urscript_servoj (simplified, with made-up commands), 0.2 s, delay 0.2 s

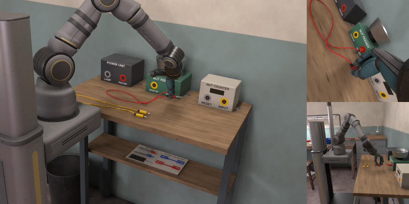R joints 25 33 -20 104 69 44 -118, 463 -240 865, 4 -10 -99, 92 39 0, 10, tips 13 27 104, 18 50 105, 3 50 105. Torso joints 523. Base. Camera -721 -694 1381, 84 37 -40, 43 -90 7
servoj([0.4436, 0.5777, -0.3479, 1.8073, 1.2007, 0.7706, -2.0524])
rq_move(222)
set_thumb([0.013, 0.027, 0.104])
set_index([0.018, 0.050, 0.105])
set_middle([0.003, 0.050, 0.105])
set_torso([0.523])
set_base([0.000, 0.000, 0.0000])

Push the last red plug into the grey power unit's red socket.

servoj([0.3577, 0.5063, -0.2747, 1.8601, 1.0801, 0.8629, -2.1344])
rq_move(255)
set_thumb([0.014, 0.036, 0.101])
set_index([0.017, 0.044, 0.103])
set_middle([0.004, 0.046, 0.104])
set_base([0.000, 0.000, 0.0002])
